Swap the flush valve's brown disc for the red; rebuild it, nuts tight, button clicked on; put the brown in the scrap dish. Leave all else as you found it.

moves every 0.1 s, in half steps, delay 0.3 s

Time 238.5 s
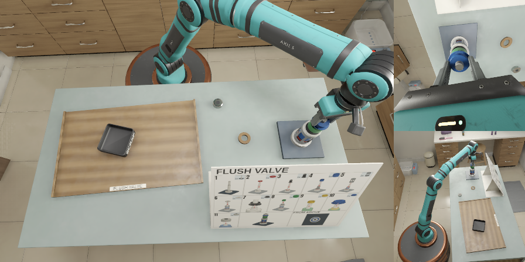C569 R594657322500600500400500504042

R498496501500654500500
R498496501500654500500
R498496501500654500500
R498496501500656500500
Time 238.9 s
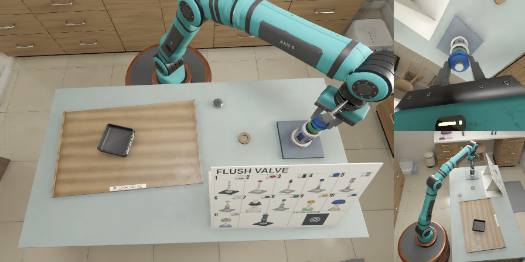C569 R594657322500600500436500577042

R498496501500656500500
R498496501500656500500
R500496500499648498500
R500496500499608498500
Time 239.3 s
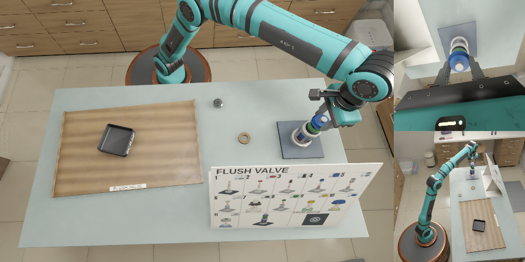C569 R594657322500600500513500599042

R500496500497564499500
R498496501498528501500
R497496502
hold
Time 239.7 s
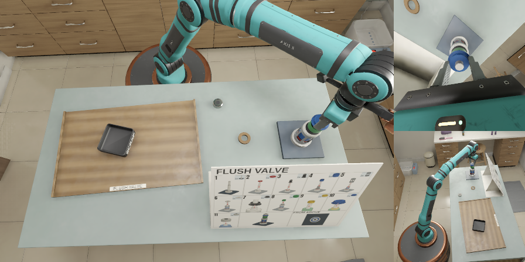C569 R594657322500600500570500572042

hold
R497496502500458500518
R497496502500412500500
R497496502500370500500
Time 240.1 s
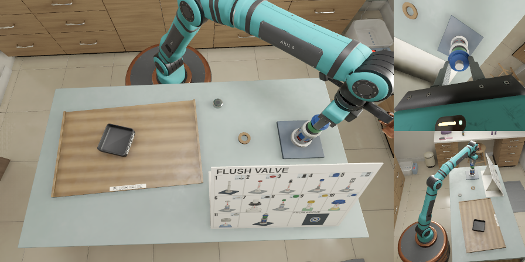C569 R594657322500600500572500569041

R498498501500354500500
R499500498500348500500
R497498499500346500500
R498498501500344500500
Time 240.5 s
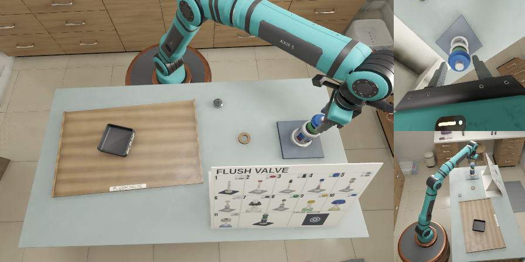C569 R594657322500600500526500597059

R498498501501352502500
R498498501501390502500
R498498501501444502472
R498498501500520500500
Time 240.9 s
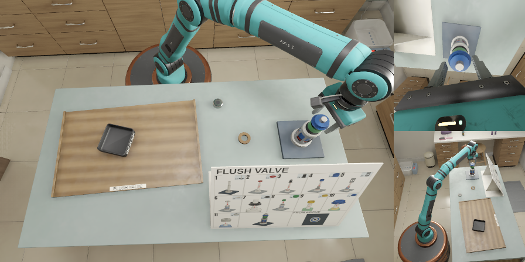C569 R594657322501600499447501585059

R497496502500584500500
R498496501500628500500
R498496501500642500500
R498496501499610498500
